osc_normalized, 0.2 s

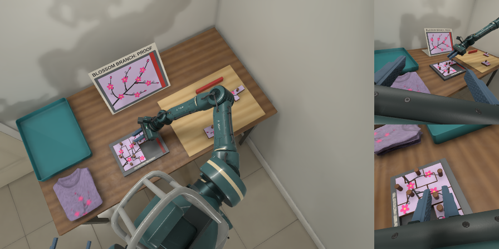R 492 -109 88, 30 73 -61, 93 -37 1, 21. L 261 327 287, 67 -74 -8, -74 -66 -11, 110. Base. Camera 37 -42 1349, 25 -23 -94, -67 -74 0

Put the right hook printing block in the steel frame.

[0.001, -0.258, 0.023, -0.003, -0.002, -0.200, 0.63, 0.000, 0.000, 0.000, 0.000, 0.000, 0.000, -1.00, 0.000, 0.000, 0.000]
